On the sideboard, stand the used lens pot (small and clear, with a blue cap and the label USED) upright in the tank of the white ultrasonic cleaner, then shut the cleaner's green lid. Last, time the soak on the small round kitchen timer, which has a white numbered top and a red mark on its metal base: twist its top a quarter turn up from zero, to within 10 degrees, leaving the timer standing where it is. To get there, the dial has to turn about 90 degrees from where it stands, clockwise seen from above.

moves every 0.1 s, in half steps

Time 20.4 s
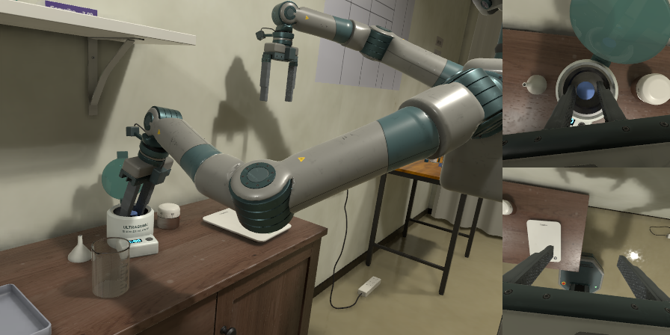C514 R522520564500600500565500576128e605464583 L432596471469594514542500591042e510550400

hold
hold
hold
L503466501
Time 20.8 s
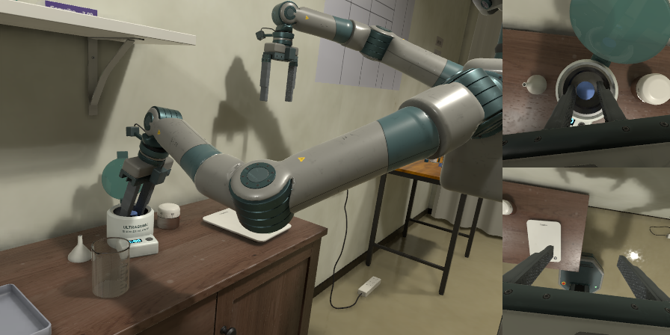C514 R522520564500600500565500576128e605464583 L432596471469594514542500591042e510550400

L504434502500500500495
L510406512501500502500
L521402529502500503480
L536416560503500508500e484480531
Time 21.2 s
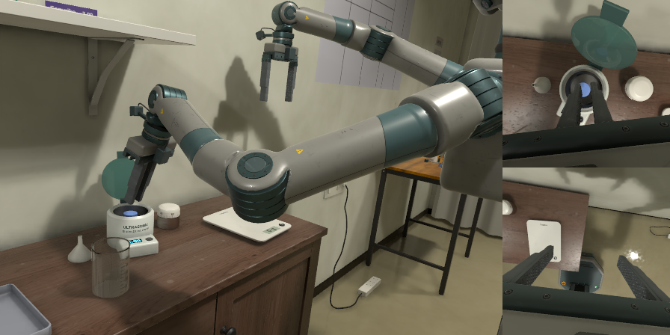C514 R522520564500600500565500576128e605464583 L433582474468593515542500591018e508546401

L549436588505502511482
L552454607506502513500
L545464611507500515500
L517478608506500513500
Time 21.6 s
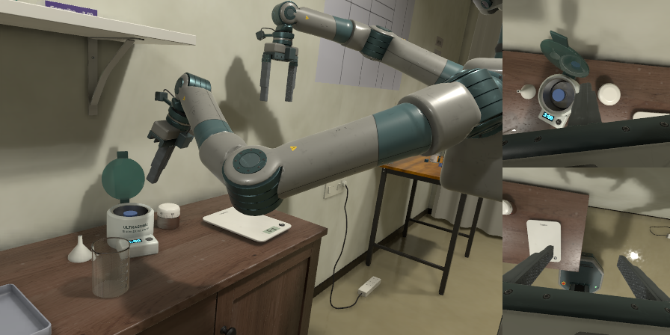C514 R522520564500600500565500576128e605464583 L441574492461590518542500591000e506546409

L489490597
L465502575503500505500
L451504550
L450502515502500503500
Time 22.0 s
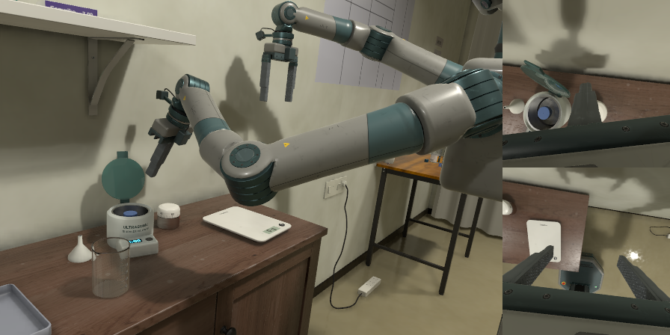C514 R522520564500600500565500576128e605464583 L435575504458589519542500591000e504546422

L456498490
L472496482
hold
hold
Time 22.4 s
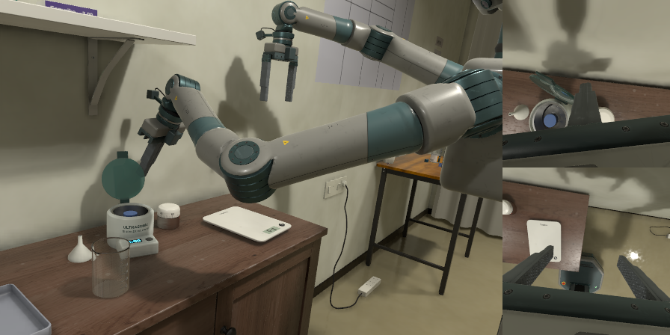C514 R522520564500600500565500576128e605464583 L430574502458588520543500590000e504545423

hold
L508490486
L514482470
L521474447
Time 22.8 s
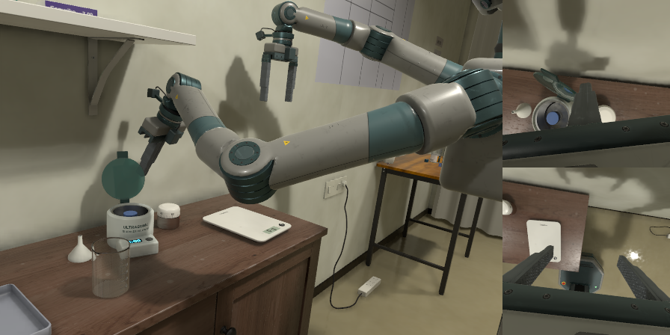C514 R522520564500600500565500576128e605464583 L430573499457588520542500591000e504545421

L527474431
L532486416
L536500408
L540522410
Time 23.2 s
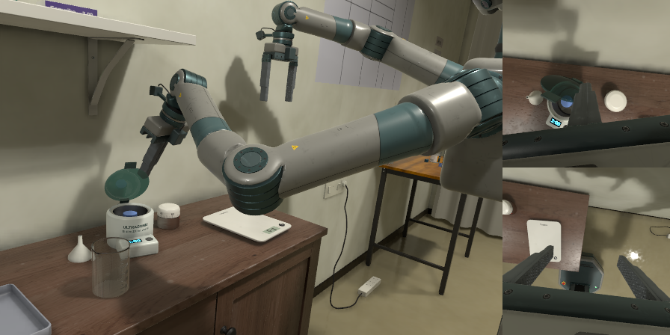C514 R522520564500600500565500576128e605464583 L435571485457588520542500591000e506545407

L538540419
L535556435
L528564451e527514438
L520562468
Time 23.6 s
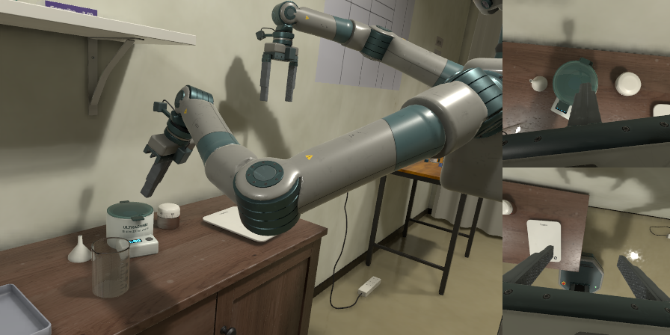C514 R522520564500600500565500576128e605464583 L441581474457588520542500591000e511548393

L513552480
L509532492
hold
hold
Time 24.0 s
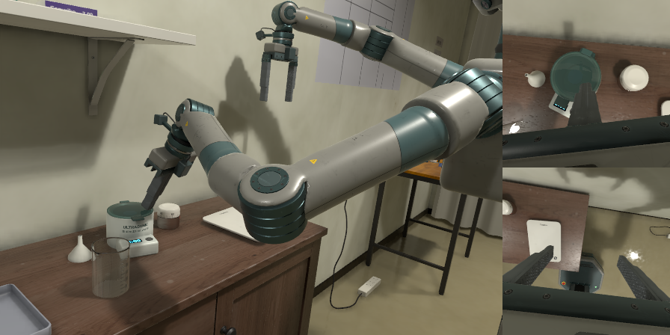C514 R522520564500600500565500576128e605465583 L442587473457588520542500591000e513549389

hold
L509472513498492489518
L513450532493484478540
L524446563490472462540
L534468590486464448540e445468678
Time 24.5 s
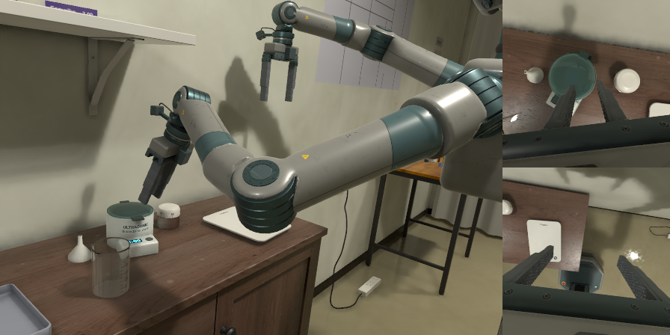C514 R522520564500600500565500576128e605465583 L443581477466593515535498594043e509548399

L540496607483462444537e450448681
L541516609484464449517e461438665
L535524592488472463500e478454633
L527524568491480475500e492474602
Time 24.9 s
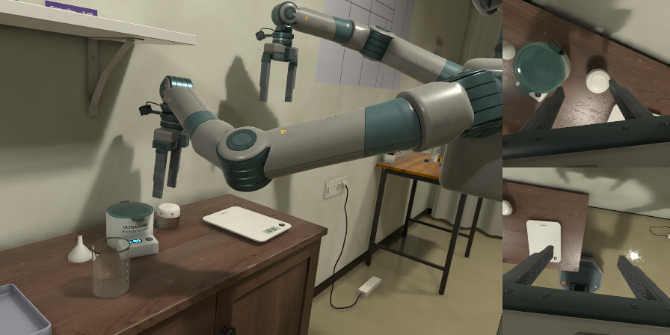C514 R522520564500600500565500576128e605464583 L449583495494600502514499599090e502539427

L517514541496488486500
hold
hold
hold
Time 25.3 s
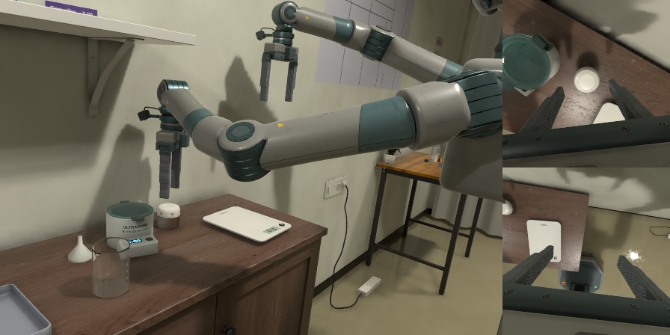C514 R522520564500600500565500576128e605464583 L451585500500600500509500600090e501538434

hold
hold
L503524501501500502495
L504550500500500500491
L503568498
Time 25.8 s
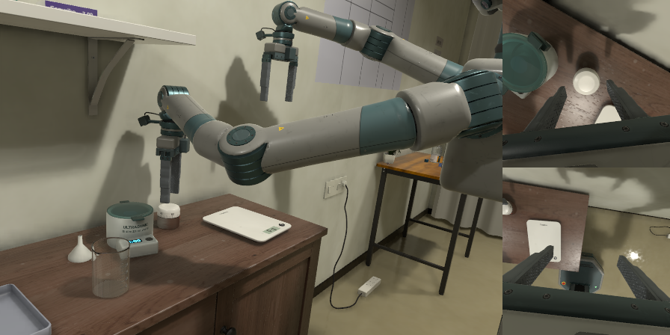C514 R523520564500600500565500576128e605464583 L451590500500600500509500600081e502540434

L503566498
L504552500
L504534500
L503516501
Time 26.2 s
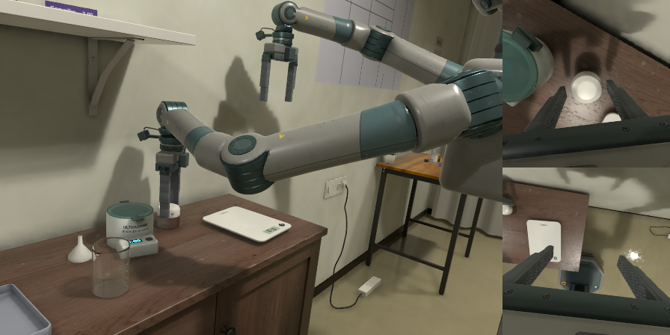C514 R522520564500600500565500576128e605464583 L451599500501600500509500600081e504544434

L503504501501500502500
L503500501
L502498499501500502460
L502498499500500500460
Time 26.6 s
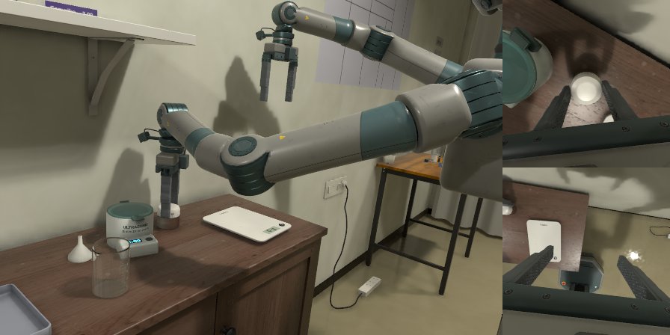C514 R522520564500600500565500576128e605464583 L451600500500600500509500600061e504545433

L502496499500500500460
L504496500500500500490
L504496500500500500490
L504496500500500500490
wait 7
L504496502
hold
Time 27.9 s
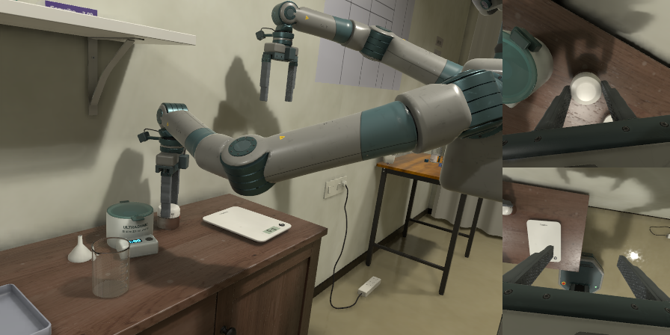C514 R522520564500600500565500576128e605464583 L451600500500600500509500600061e504545433

hold
hold
L502502499
L502508499500504500500
L502510499500520500500
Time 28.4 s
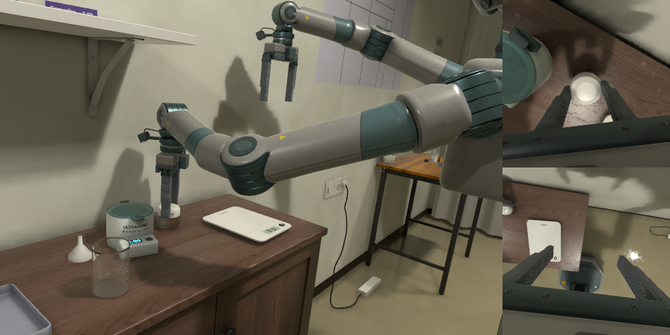C514 R523520564500600500565500576128e605464583 L451600500500600500509500600061e504545434

L502510499498542501500
L503510501500578500500
L503510501500608500500
L503510501500628500500
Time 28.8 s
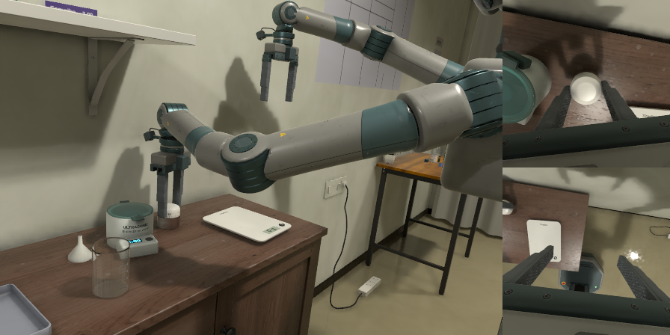C514 R523520564500600500565500576128e605465583 L451600500500600500545500589061e503543433

L503510501500634500500e493482497
L503510501500636500500e493480497
L503510501500634500500
L506510501500620500500
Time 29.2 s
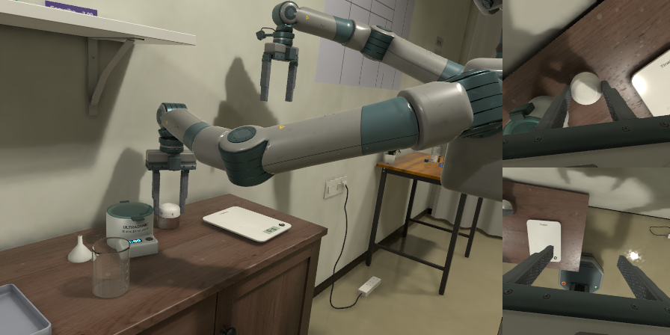C514 R523520564500600500565500576128e605465583 L451600500500600500595500532061e502540432

L506510501500596500500
L506510501500562500500
hold
hold
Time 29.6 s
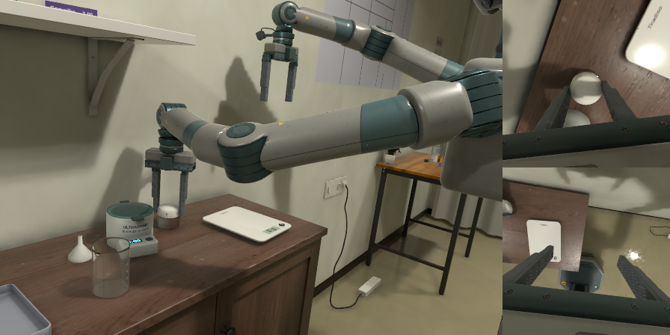C514 R523520564500600500565500576128e605465583 L450600500500600500599500489061e501538431

hold
hold
L507504503
L507498503500500500524
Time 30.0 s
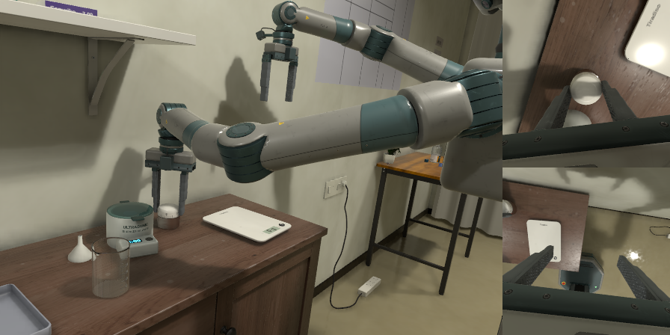C514 R523520564500600500565500576128e605464583 L451600500500600500599500488066e501538431

hold
hold
hold
L503490498
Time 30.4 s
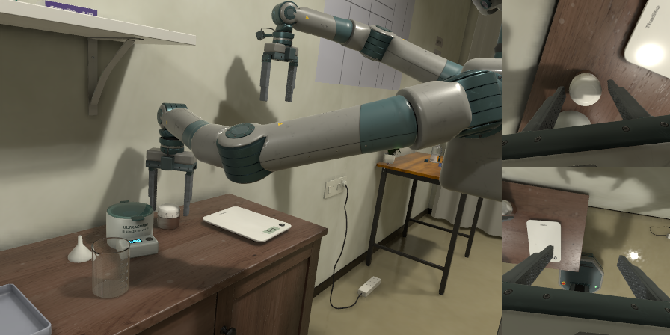C514 R523520564500600500565500576128e605464583 L451600500500600500599500488085e501538431

L503472498
L503448498
L511424495
L523410488
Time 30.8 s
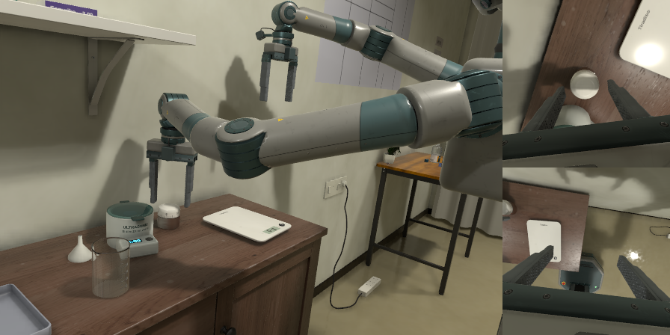C514 R522520564500600500565500576128e605464583 L452592499500600500599500488085e501536430

L540414477
L553428468e494478457
L552450467e496480453
L544466472e495470458
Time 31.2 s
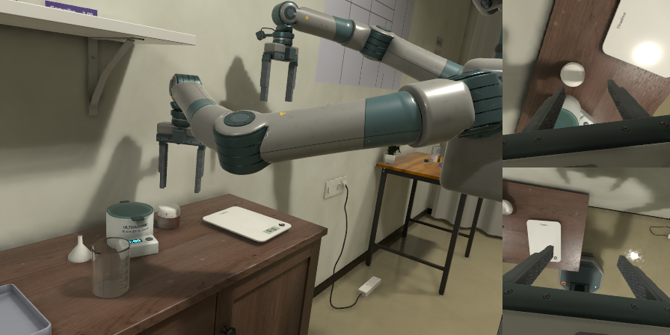C514 R523520564500600500565500576128e605464583 L459580494499600500599501488085e500532422

L528480484
hold
hold
hold
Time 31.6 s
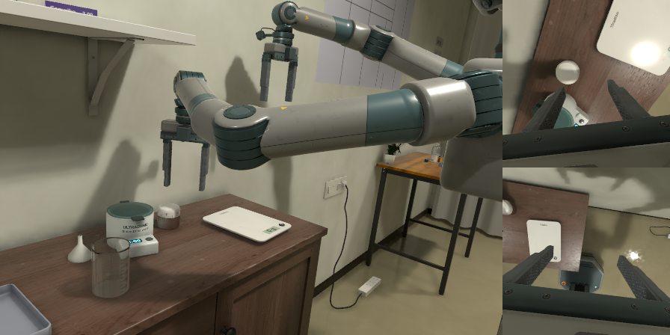C514 R522520564500600500565500576128e605464583 L461579493500600500599500488085e499529419

hold
hold
hold
hold
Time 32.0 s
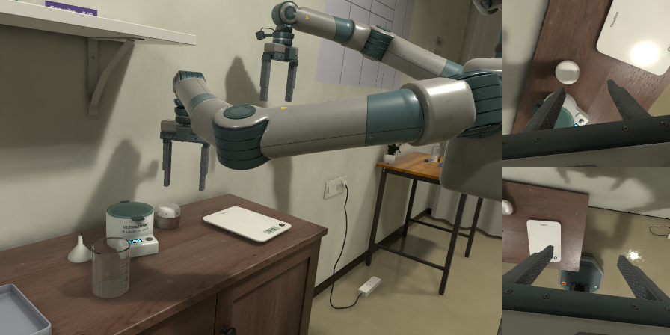C514 R522520564500600500565500576128e605464583 L461579493500600500599500488085e499529419

hold
hold
hold
hold
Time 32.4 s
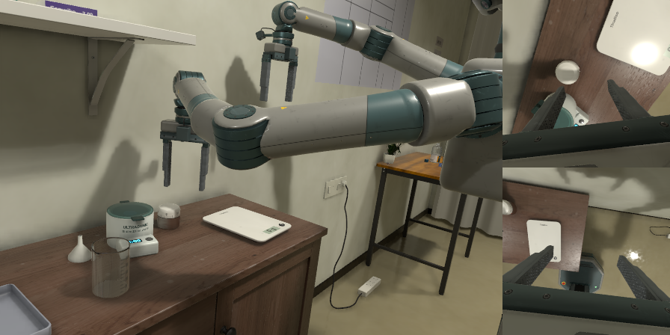C514 R522520564500600500565500576128e605464583 L461579493500600500599500488085e499529419

done
